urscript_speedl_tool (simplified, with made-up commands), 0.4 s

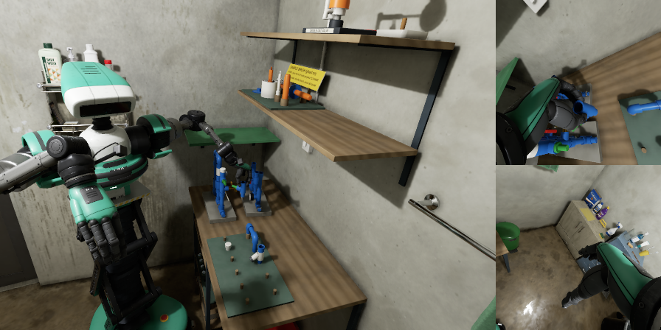R -286 437 497, 0 100 0, 72 0 -69, 96, tips 15 -12 123, 21 106 124, 4 106 125, -13 107 122, -28 104 102. L 20 661 1208, 0 100 0, -81 0 -58, 21, tips 15 -28 124, 24 -64 126, 6 -64 125, -10 -43 56, -22 -42 51. Base. Camera 939, 3 42 91, 100 -7 0

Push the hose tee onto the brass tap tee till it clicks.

right: speedl(in_tool([0.000, 0.000, 0.000, 0.00, 0.00, 0.00]), a=5)
right: rq_move(0)
right: set_thumb([0.000, 0.000, 0.000])
right: set_index([0.000, 0.000, 0.000])
right: set_middle([0.000, 0.000, 0.000])
right: set_ring([0.000, 0.000, 0.000])
right: set_little([0.000, 0.000, 0.000])
left: speedl(in_tool([-0.162, -0.148, -0.063, 0.01, -0.01, 0.49]), a=5)
left: rq_move(238)
left: set_thumb([0.000, 0.000, 0.000])
left: set_index([0.000, 0.000, 0.000])
left: set_middle([0.000, 0.000, 0.000])
left: set_ring([0.000, 0.000, 0.000])
left: set_little([0.000, 0.000, 0.000])
set_base([0.000, 0.000, 0.000])
